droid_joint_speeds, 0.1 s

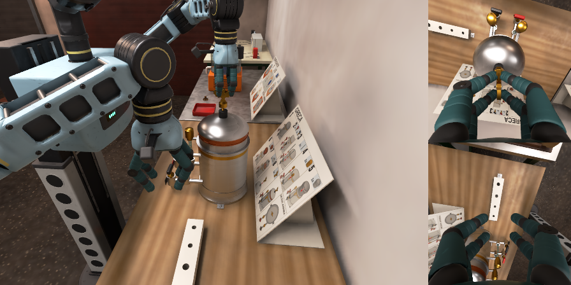R joints 133 78 -106 121 -69 107 36, 360 -315 330, 0 0 -100, -99 -16 0, 36, tips 19 -26 131, 19 26 131, -19 26 131, -19 -26 131. L joints 126 14 -102 78 -55 95 163, 456 19 381, -1 0 -100, -19 98 0, 1, tips 19 7 130, 19 -10 130, -19 -9 131, -19 8 131. Torso joints 652. Base. Camera 492 -646 634, -9 83 -55, 100 10 -2

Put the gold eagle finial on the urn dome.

[0.00, 0.00, 0.00, 0.00, 0.00, 0.00, 0.00, 0.68, 0.000, 0.000, 0.000, 0.000, 0.000, 0.000, 0.000, 0.000, 0.000, 0.000, 0.000, 0.000, -0.02, -0.04, 0.00, -0.06, -0.01, 0.01, -0.02, 1.00, 0.000, 0.000, 0.000, 0.000, 0.000, 0.000, 0.000, 0.000, 0.000, 0.000, 0.000, 0.000, 0.000, 0.000, 0.000, 0.00]
